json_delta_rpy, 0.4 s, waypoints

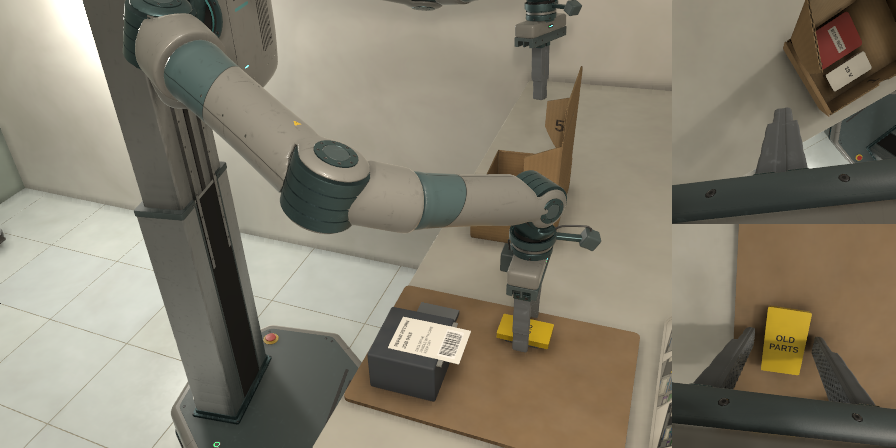R 673 -286 31, 0 2 -100, -15 -99 -2, 76. L 661 312 195, 6 -12 -99, -52 -85 7, 0. Base. Camera 678 -1174 843, -29 78 -55, 96 28 -10

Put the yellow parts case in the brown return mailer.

{"right": {"position": {"x": -0.2, "y": -0.2, "z": -0.9}, "rotation": {"roll": 0.4, "pitch": -0.2, "yaw": 0.0}, "grip": 0.36}, "left": {"position": {"x": 0.1, "y": -0.2, "z": -0.1}}}
